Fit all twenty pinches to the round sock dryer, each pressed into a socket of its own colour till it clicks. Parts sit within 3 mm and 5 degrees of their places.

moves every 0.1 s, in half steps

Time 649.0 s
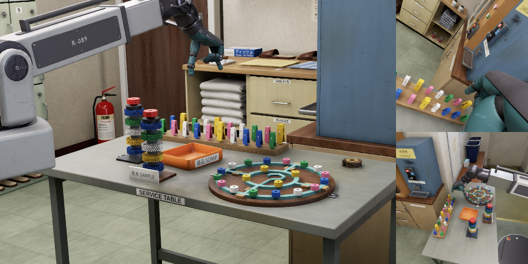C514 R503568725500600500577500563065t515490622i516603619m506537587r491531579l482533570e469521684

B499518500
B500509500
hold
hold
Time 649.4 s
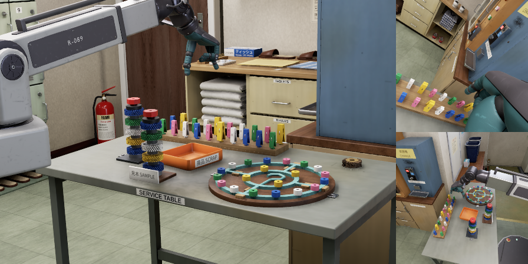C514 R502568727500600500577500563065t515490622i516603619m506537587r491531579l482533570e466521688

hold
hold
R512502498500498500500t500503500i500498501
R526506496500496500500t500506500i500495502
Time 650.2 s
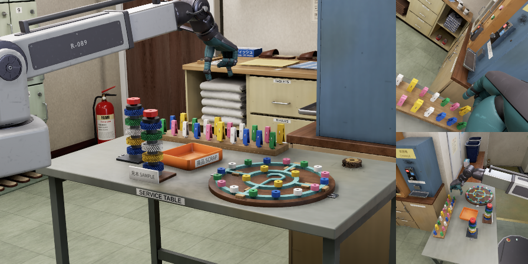C514 R517573725500600500572500570046t515503622i515591622m506537587r491531579l482533570e479525687

R592538487500486500500t500511500i500492501
R590544488500486500500t500509500i500491501
R585550488500486500500t500506500i500489501
R581556488500486500500t500505500i500489500
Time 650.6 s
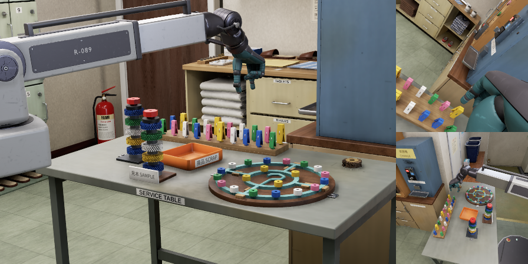C514 R536583722499600499563501577030t515514622i515580623m506536587r491531579l482533570e499533684

R576562490503486499500t500504500i500488500
R569568490503488499500t500505500i500493500
R556568491500490500500t500506500i500494500
R544562494500492500500t500507500i500495500
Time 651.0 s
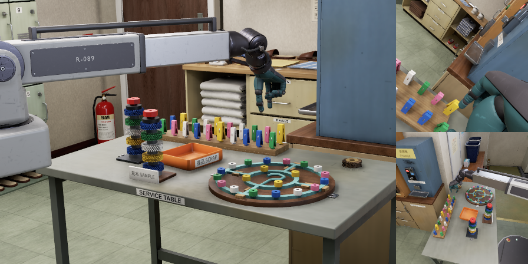C514 R549598720499600500556500583019t515520622i515570623m506536587r491531579l482533570e515545682

R529548497t500507500
R516532498t500504500
R507514499t500505500
Rt500502499i500496499r500500499
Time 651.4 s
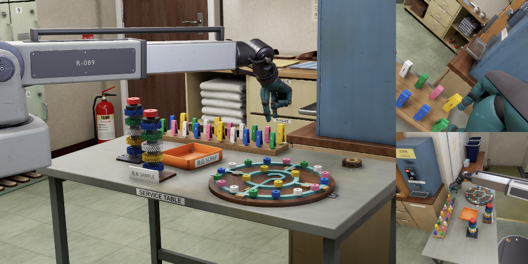C514 R553604720500600500556500583011t515526622i515567623m506536587r491531579l482533570e520552682

Rt500510497i501489498m500499498r500499497l501499498
Rt500502500i500501500m501500500r500500499l500500501
R500502500t501507498i501496499m500499499r500500498l500500499
R502510501t502514496i502488497m500499496r500499496l501500498
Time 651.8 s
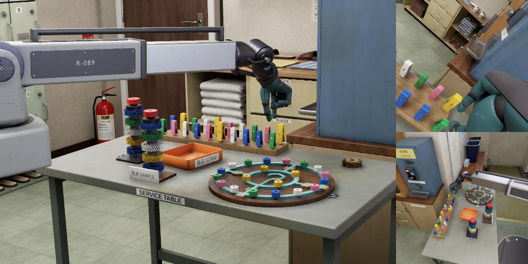C514 R553604720500600500556500583002t516532621i516562622m506536586r491531578l482532569e519552682

R502520501t503521491i504478493m500498496l501499496
R502530501t502516494i503483495m500498496r500499496l502499496
R500536500t498488504i497514503m500501504r500501502l500501502
R502536501i497515503l500501502
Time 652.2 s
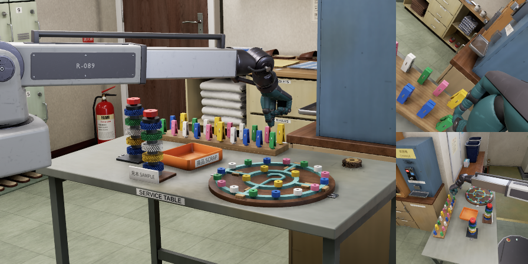C514 R553611720500600500556500583000t516538619i517556621m506535584r492531576l483532567e520557682

R500532500t498493504i499499500l499501505
R500530500t499502502i500496499
R500526500t500507500i500495499
R503524499t500502500i500499500
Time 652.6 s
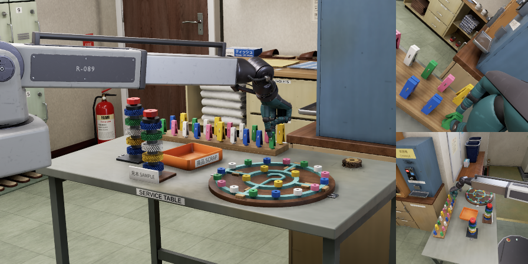C514 R553617720500600500556500583000t515534623i516558622m506536587r491532578l482532570e520563682

R501522498t502513495i502487496m500500498r500499498l501500499
R500516500t503524489i505474489m500498496r500499496l501499497
R500510500t505533483i507466483m500498496l502499496
R503508499m500498496r500499496l502499496
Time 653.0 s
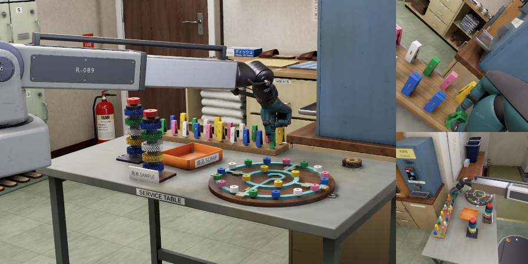C514 R553619720500600500556500583000t512534622i517557621m506534583r492531575l483531567e520565682

Rm500498496r500499496l502500496
Rt508532483i506468484m500498496r500499496l501499496
Rt510532483m500499496r500499496l501499496
Rt510530485i505471486m501499496r500499496l501499496
